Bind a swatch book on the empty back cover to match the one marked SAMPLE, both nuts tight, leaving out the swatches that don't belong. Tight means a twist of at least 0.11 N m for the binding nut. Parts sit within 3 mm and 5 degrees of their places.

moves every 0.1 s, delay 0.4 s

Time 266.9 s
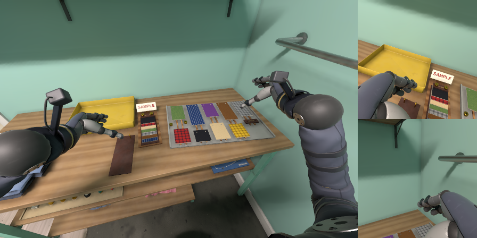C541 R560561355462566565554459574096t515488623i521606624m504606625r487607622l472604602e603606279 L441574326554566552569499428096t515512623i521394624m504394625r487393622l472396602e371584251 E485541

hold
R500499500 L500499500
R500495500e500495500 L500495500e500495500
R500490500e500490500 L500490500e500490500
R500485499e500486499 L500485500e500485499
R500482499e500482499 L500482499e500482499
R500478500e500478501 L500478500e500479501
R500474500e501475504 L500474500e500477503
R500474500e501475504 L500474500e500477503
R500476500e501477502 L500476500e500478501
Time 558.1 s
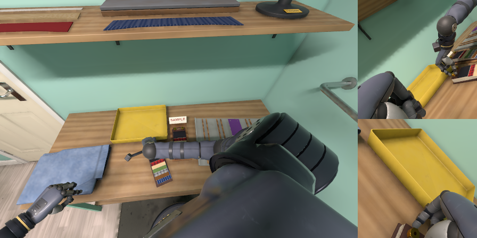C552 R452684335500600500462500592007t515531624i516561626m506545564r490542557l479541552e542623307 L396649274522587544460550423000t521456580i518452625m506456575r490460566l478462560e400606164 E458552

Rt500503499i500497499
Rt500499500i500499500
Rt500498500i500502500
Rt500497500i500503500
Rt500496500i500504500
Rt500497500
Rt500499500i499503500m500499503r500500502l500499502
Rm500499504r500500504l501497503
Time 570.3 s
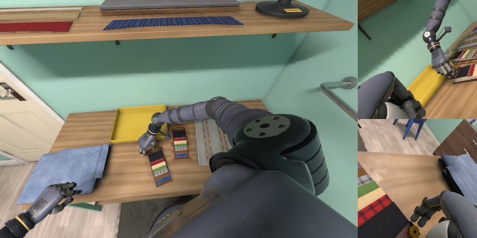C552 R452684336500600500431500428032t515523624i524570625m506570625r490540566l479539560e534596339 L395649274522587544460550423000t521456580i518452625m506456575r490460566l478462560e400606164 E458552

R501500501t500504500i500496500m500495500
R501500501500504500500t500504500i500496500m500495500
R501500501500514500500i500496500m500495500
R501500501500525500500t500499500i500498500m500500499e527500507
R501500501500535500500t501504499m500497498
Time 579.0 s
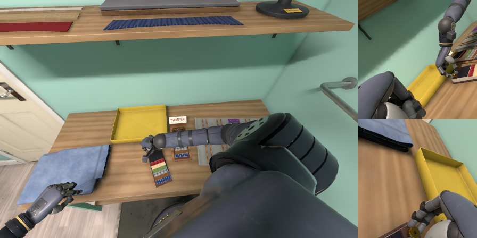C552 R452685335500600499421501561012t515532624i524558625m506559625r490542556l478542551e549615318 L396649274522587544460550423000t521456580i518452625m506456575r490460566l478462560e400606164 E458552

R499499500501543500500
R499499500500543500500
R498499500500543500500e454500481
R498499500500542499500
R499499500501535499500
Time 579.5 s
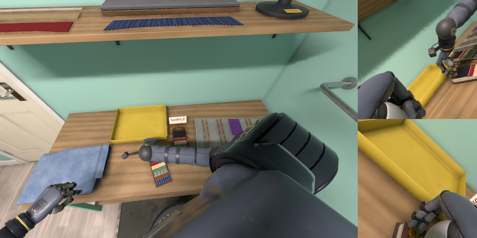C552 R452685335500600500487500599012t515532624i524558625m506559625r490542556l478542551e535627299 L396649274522587544460550423000t521456580i518452625m506456575r490460566l478462560e400606164 E458552

R499500499500525500500e474494499
R499499499500514500500t501512497i498494498m500494498r499501500
R500499500
hold
hold
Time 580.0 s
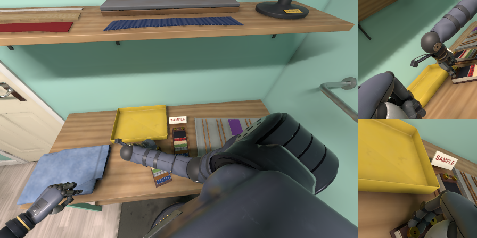C552 R452685335500600500557500582012t515532624i524559625m506559625r490542556l478542551e514627289 L396649274522587544460550423000t521456580i518452625m506456575r490460566l478462560e400606164 E458552

R499499499t501509497i499495498m500496498
R499499499500497500500t500503499i500498499m500499499
R499498499500489500500t500499500i500501500m500501500
R500498500500478500500t500498500i500502500m500502500
R501497500500465500500t500497500i500503500m500503500e538506513
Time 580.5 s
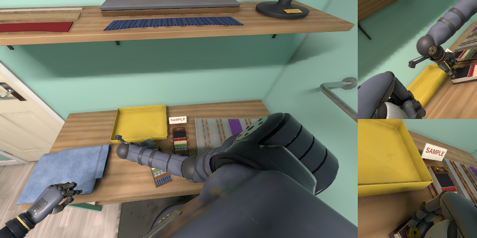C552 R451685335500600500567500575012t515532624i523559625m506559626r489543556l478542551e510626290 L396649274522587544460550423000t521456580i518452625m506456575r490460566l478462560e400606164 E458552

R502498500500455500500t500496500i500504500m500504500
R502498500500450500500t500492500i500509500m500510499r500498503l500499504
R501498500500448501500t500495500m500508500r500499503l500499503e551491530
R501498500499448501500r500498506l501498506
R501499500499449500500r500500504l501499503
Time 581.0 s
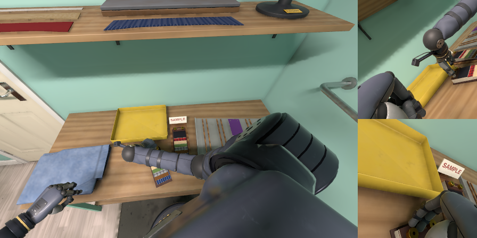C552 R451684335501600500533499595018t514529624i524562625m506562626r489543556l478542551e519627292 L396649274522587544460550423000t521456580i518452625m506456575r490460566l478462560e400606164 E458552

R500498500499449500500t501500500r500500504l500500503e533473543
R500498501499449501500r500500502l500500502
R501499501499449501500r500500502
R501500501499450501500r500500502e502457549
R500500503499459501500l501500501
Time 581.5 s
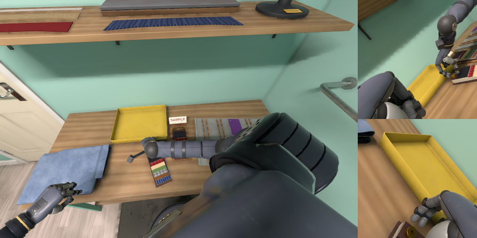C552 R451683335501600500443500582033t514523624i524570625m506571626r490541562l478540557e543622308 L396649274522587544460550423000t521456580i518452625m506456575r490460566l478462560e400606164 E458552

R500500504499469501500r500499501
R500500502499473500500
R500500503500473500500r500499501
R500500503500474500500
R499500503500474500500
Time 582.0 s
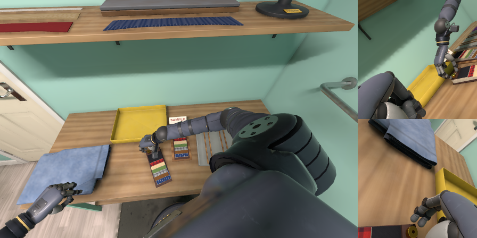C552 R452684334501600500401500511033t515523624i524570625m506571626r490541565l478539559e549603331 L396649274522587544460550423000t521456580i518452625m506456575r490460566l478462560e400606164 E458552

R499500501499474500500
R499500500499470500500e487514492
R499501500500460500500
R499502500500452500500t500504500i500495500m500494499
R498501501499449501500
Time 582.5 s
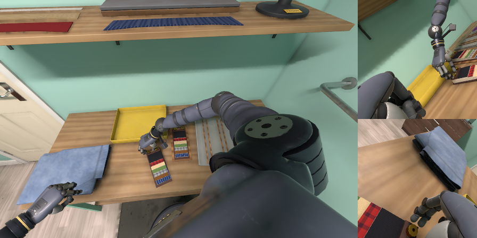C552 R452684336501600501407501464033t515523624i524570625m506571626r490540566l479539559e540592341 L396649274522587544460550423000t521456580i518452625m506456575r490460566l478462560e400606164 E458552

R498501500499453500500t500504500i500495500m500495500
R499501500500462500500t500504500i500495500m500496500
R500501500501474499500i500495500m500496500
R500500501501488499500t500503500i500495500m500495500
R501500501501500499500t500504500i500500499m500495500
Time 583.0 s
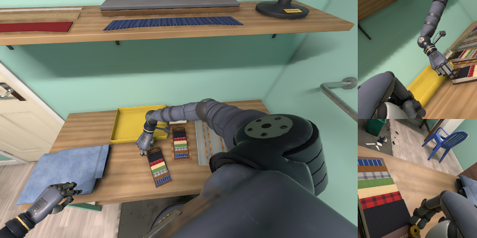C552 R451685335499600499460499408024t515526624i524566625m506565625r490540566l479539559e524597337 L396649274522587544460549423000t521456580i518452625m506456575r490460566l478462560e400606164 E458552

R501500501501512500500i500501500m501500500
R501500502500522500500t499504500e525499508
R501500501500533500500t500501500i500499500m500497499
R501500500500540500500t501505499i499496499m499493498r500500498l500500499
R502500500500543500500t502509497i499493498m499491497r500500497l500500497
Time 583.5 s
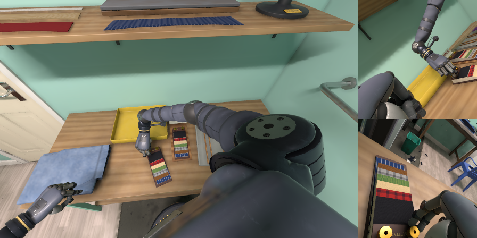C552 R451685335500600500486500401015t515531624i524562625m506561626r490540566l479539559e512597334 L396649274522587544460550423000t521456580i518452625m506456575r490460566l478462560e400606164 E458552

R502500501500542501500t502511496i499493498e539496505
R501500500500540501500t502512496m500492497r500500497l501501498
R501500500500538500500i499494498r500500497l501501498
R501500499500534500500l501501498
R501499499500529501500r500500497l500500498e516499499
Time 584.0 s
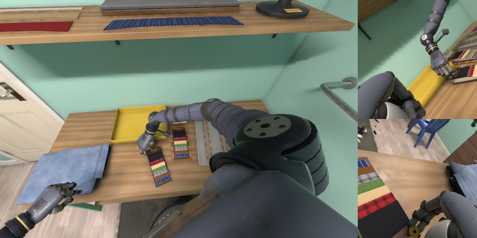C552 R451685336501600500429501429013t515533624i524561625m506560625r490540564l478540557e530598338 L396649274522587544460550423000t521456580i518452625m506456575r490460566l478462560e400606164 E458552

R500499498500527501500
R500500497500528501500r500501497l500500498
R500499498500530500500
R500499499500532500500
R499500499501537500500r500501498l500501498
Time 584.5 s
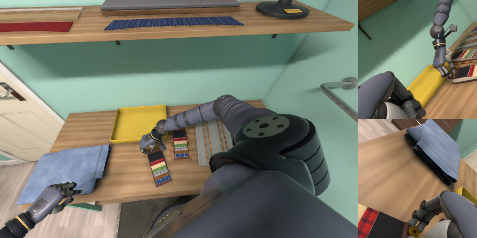C552 R452685335501600500401501483012t515533624i524560625m506559625r490540560l479540554e542595339 L396649274522587544460550423000t521456580i518452625m506456575r490460566l478462560e400606164 E458552

R499499499501541500500
R500499500501543500500
R500500500501543500500r500502499
R499499500501543500500
R499499500501543500500e472522464
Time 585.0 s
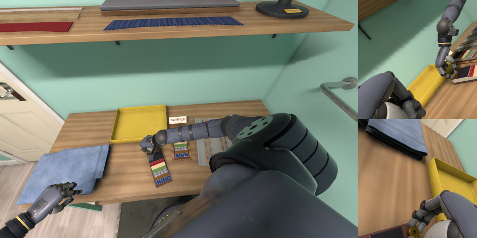C552 R451685335500600499409501542012t515533624i524560625m506559625r490541557l478541551e549608326 L396649274522587544460550423000t521456580i518452625m506456575r490460566l478462560e400606164 E458552

R499499500501543499500
R499499499500543499500
R499499499500543500500e458510473
R499499499501543499500
R499499499500543499500
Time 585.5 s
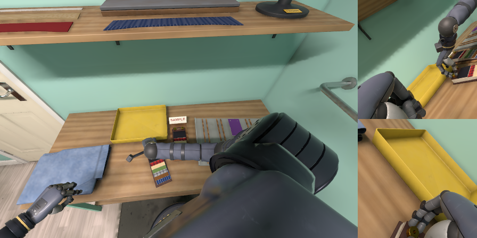C552 R452685335499600500465500594012t516532624i524560625m506559625r490543556l478542551e542624305 L396649274522587544460550423000t521456580i518452625m506456575r490460566l478462560e400606164 E458552

R498499499500541499500
R498499499500533499500e463494492
R499500499500523499500e476493502
R500500500500512500500t502511497i499496499m499494498
R500499500500504500500t501509498i499497499m500495498
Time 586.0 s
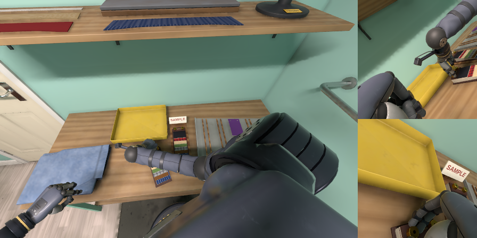C552 R451685335499600500541500591012t516533624i524560625m506559625r490543556l478542551e521628291 L396649274522587544460550423000t521456580i518452625m506456575r490460566l478462560e400606164 E458552

hold
hold
Rt501507498i500498499m500497498
R499499500500498500500t500502500i500499500m500499500
R499498500500489500500t500499500i500501500m500501500
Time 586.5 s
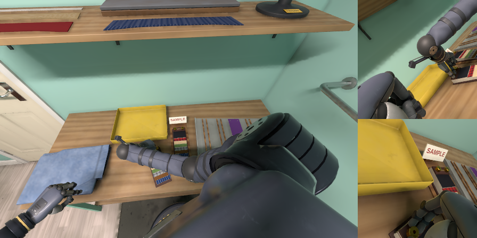C552 R451685335500600500566500575013t516532624i524560625m506559626r490543556l478542551e510626290 L396649274522587544460550423000t521456580i518452625m506456575r490460566l478462560e400606164 E458552

R500498500500478500500t500498500i500502500m500502500
R501498500500465500500t500497500i500503500m500503500
R501498500500455500500t500496500i500504500m500505500e548503520
R502498500500450500500t500493499i500507500m499510499r500499502l500499501
R502499500499449500500m500508499r500498506l501498505
R501498500499449500500t500497500m500504500r500498504l500499504e547484535
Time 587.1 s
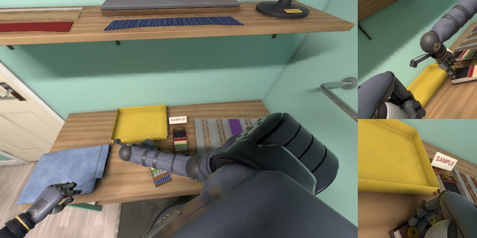C552 R451684335500600500547500588017t516530625i524562625m507561626r490543556l478542551e515627291 L396649274522587544460550423000t521456580i518452625m506456575r490460566l478462560e400606164 E458552

R501498500499449501500r500497504l501499506
R500498501499449501500r500499505
R500498501500449501500l501499504e525467546
R500499501499450501500r500501503l500500502
R501500501499452500500
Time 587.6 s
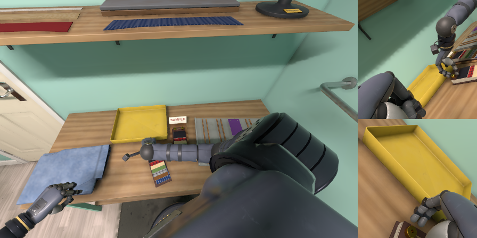C552 R451683335501600500459500591032t515523624i524570625m507571625r490541560l478540555e539624304 L396649274522587544460550423000t521456580i518452625m506456575r490460566l478462560e400606164 E458552

R500500502499459501500
R500500503499468501500
R500500503499473500500
R500500503499474500500
R500500503500474500500
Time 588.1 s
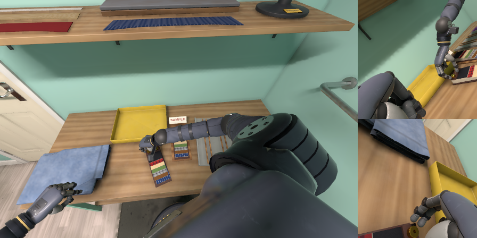C552 R451683334501600501403501523032t515523624i524570625m507570626r490540565l479539559e549607327 L396649274522587544460550423000t521456580i518452625m506456575r490460566l478462560e400606164 E458552

R499500503500474500500
R499500501499474500500
R499500500499471500500e487512493
R499500500500462500500
R499501500500453500500t500505500i500496500m500494500
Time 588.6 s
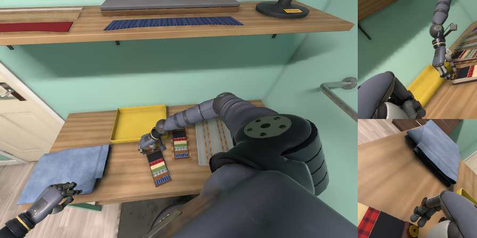C552 R452684335501600501404501473032t515523624i524570625m507570626r490540565l479539559e541593340 L396649274522587544460550423000t521456580i518452625m506456575r490460566l478462560e400606164 E458552

R498501501500449500500
R498502500500451500500t499505500i500496500m500494500
R498501500500461500500t499505500i500496500m500494500
R500501500500473499500i500496500m500494500
R501501501501487499500t500504500i500496500m500494500
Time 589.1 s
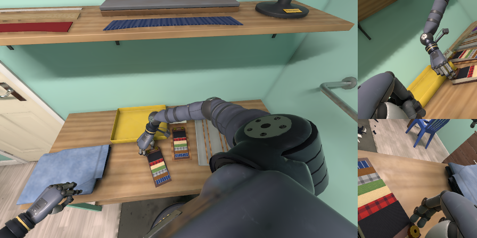C552 R451684335500600500442500418027t516526624i524568625m507567626r490540565l479539559e529597338 L395649274522587544460549423000t521456580i518452625m506456575r490460566l478462560e400606164 E458552

R501500501501499499500i500496500m500499499
R501500501500510500500t500500499i500496500
R502501501500520500500i500495500
R502500501500530500500t501505499i499499500m500496499e533500509
R501500501500537500500t501510498i499497499m499493498r500500498l500500498
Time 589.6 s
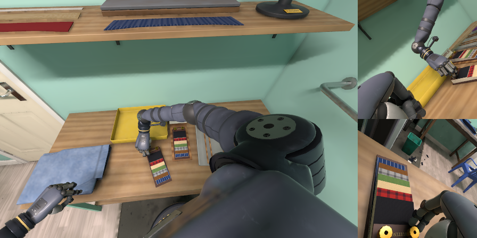C552 R451685335500600500489500401015t515531625i524562625m507560626r490540565l479539559e511597334 L396649274522587544460550423000t521456580i518452625m506456575r490460566l478462560e400606164 E458552

R501500501500540500500t501515497i498496498m499491497r500500497l501500497
R501500500500540500500t501513496i499495497m499490496
R501500500501540501500r500500497l501501497e535495505
R501500501501539501500i499494498r500500497
R501500500500535501500l500500498
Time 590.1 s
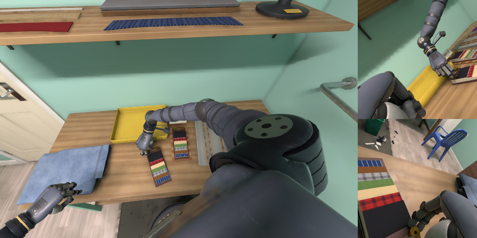C552 R451685335501600500445500417013t515533624i524560626m506561626r490540564l479539558e523597337 L396649274522587544460550423000t521456580i518452625m506456575r490460566l478462560e400606164 E458552

R500500499500531501500i499495499r499500497l500500498e518501497
R500500498500528500500e520515487
R500500498499529500500t500512496r500501497l500501498
R500500498500530500500
R500500498500533500500
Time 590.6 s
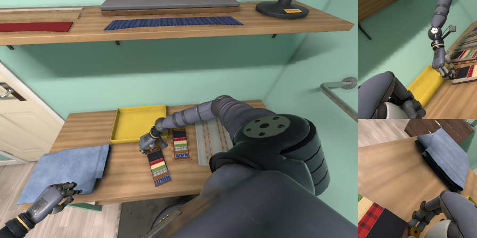C552 R451685336500600501405501470012t515533624i524559625m506561626r491540560l479540555e539595339 L396649274522587544460550423000t521456580i518452625m506456575r490460566l478462560e400606164 E458552

R500500499500537500500r499501499l500501499
R500500500501539500500
R500500500501540500500
R500500499501541500500r500502499l500500499
R500500499500541500500
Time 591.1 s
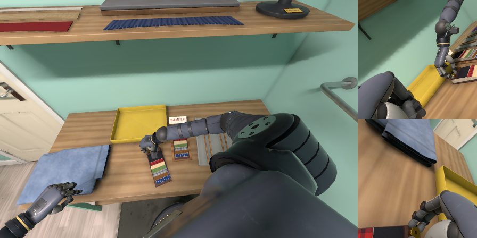C552 R451685335500600499403500525012t514533624i524559625m506561626r490541557l479541552e549606329 L396649274522587544460550423000t521456580i518452625m506456575r490460566l478462560e400606164 E458552

R500500499500540499500
R500500499500540499500
R500500498500535499500
R500500498500526499500
R500500499500516499500
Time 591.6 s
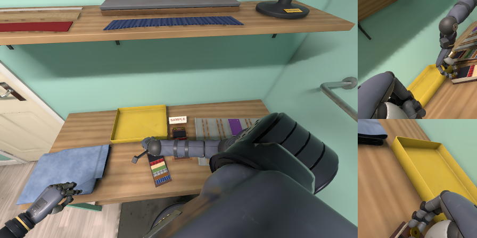C552 R451685335499600500445500583012t514533624i524559625m506561626r490543556l478542551e546622307 L396649274522587544460550423000t521456580i518452625m506456575r490460566l478462560e400606164 E458552

hold
hold
R501499499t501512497i499497499m500492497
R502499499500497500500t500505499i500499500m500496499
R502499499500489500500t500499500i500501500m500501500e512496510
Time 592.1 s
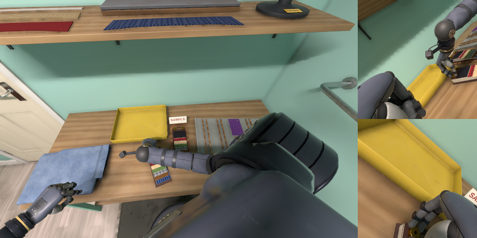C552 R451685335500600500490500599012t514533624i524559625m506561626r490543556l478542551e534628294 L396649274522587544460550423000t521456580i518452625m506456575r490460566l478462560e400606164 E458552

R501498499500479500500t500498500i500501500m500502500
R501498500500466500500t500497500i500502500m500503500
R501498500500456500500t500496500i500503500m500503500
R501497501500451500500t500492500i500508500m500508499r500499502l500499501e531474547
R500497501499450500500t500494500r500498506l501498505
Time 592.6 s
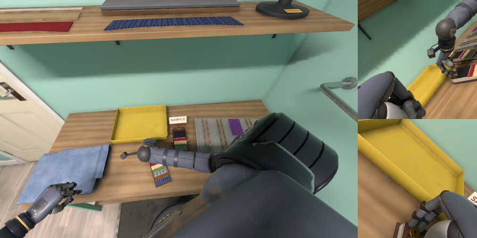C552 R452685335500600500479500598015t514532624i524561625m506562626r490543556l478542551e536628295 L396649274522587544460550423000t521456580i518452625m506456575r490460566l478462560e401606164 E458552

R500498501499451500500i500505500m500504499r500499504l500499504
R500498501499454501500i500502500r500497504l501499503
R501498501499460501500i500501500r500498504l501498503
R501499502499466500500
R500500502499469500500t501500500l501499502
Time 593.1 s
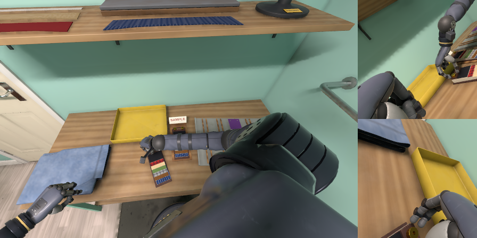C552 R451684335501600501414500551031t514524624i524569625m506570625r490542559l478540554e549617315 L396649274522587544460550423000t521456580i518452625m506456575r490460566l478462560e400606164 E458552

R500500502499470500500r500500502l500500501
R500500502499470500500l500501501
R499500501499470500500
R499500500499467500500r500501501l500501501
R499501500500460500500
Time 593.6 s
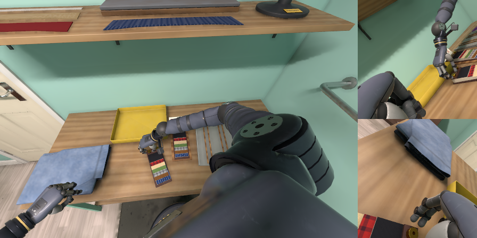C552 R452684335500600501401501486032t515524624i524570625m506570625r490540564l479538558e546599335 L396649274522587544460550423000t521456580i518452625m506456575r490460566l478462560e400606164 E458552

R498501500500454501500t500505500i500495500m500495500l500500501
R498501500500451500500
R499502500500453500500i500495500m500495500
R499502500500461499500t500504500i500495500m500495500
R500501500500473499500t500504500i500495500m500495500
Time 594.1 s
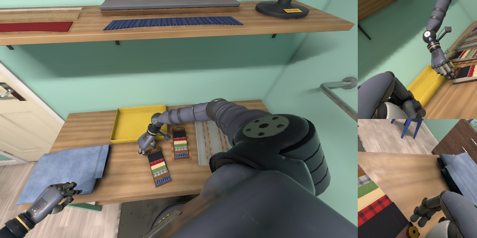C552 R452684335500600501429501429031t515524624i524570625m506570625r490540566l479539559e535598338 L396649274522587544460549423000t521456580i518452625m506456575r490460566l478462560e400606164 E458552

R500500501500487499500i500494500m500495500
R501500501501499500500t500499500i500494500m500495500
R501501500501510500500t500501500i499498499m501500500e511498505
R501501501500520500500t500506498i499496498m500499499r500500499l501500499
R501500502500531500500t501512497i499495498m500497498r500500497l501500497
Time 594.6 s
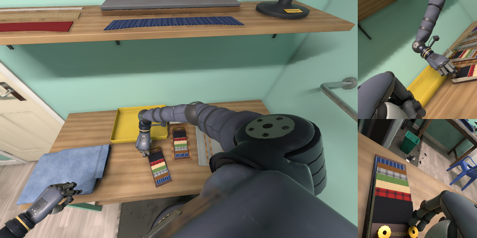C552 R451685335500600500489500401016t515530624i524562626m506562625r490540566l478539560e513598334 L396649274522587544460550423000t521456580i518452625m506456575r490460566l478462560e400606164 E458552

R501500501500538500500t501513496i499493498m499495497
R501499500500540500500r500500497l501500497
R501499500500540500500t502511497i498492498m500494498r500500497l501500497e538498504
R500500500500540501500t503511497r500500497
R500500499501539501500r500500497l500500498
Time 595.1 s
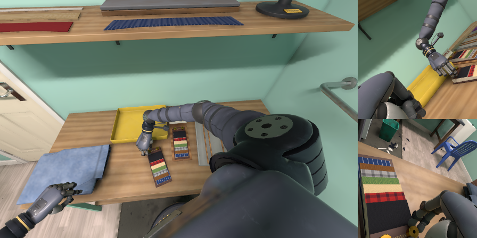C552 R451685335500600500457500410013t515533624i524560626m506560625r490540564l479539558e520598336 L396649274522587544460550423000t521456580i518452625m506456575r490460566l478462560e400606164 E458552

R501500498500536500500r500500497l500500498
R501500498500532500500l500501498e520504495
R500500498500531500500t503512497r500501498e521518483
R500500498500531500500i498492497l500501499
R500500498500533500500t504513496r500501498
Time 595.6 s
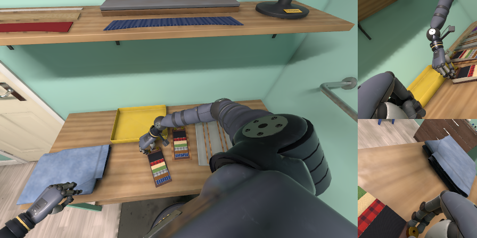C552 R452685336501600501408501461010t514534624i524559626m506558625r490540560l479539554e539598338 L396649274522587544460550423000t521456580i518452625m506456575r490460566l478462560e400606164 E458552

R499500498501536500500r499501499l500501499
R499500499501539500500
R500500500501541500500
R500500500501541500500r500501499l500501500
R500500500501541499500
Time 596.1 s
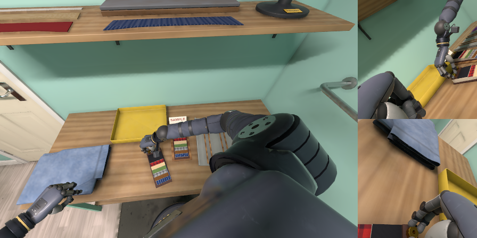C552 R452685335500600499402500519011t514533624i524560626m506558625r490541557l479540552e549605329 L396649274522587544460550423000t521456580i518452625m506456575r490460566l478462560e400606164 E458552

R500500500501541499500
R500500500500541499500
R500500500500539499500
R500500499501532499500e471508481
R500501499501523499500e479501497
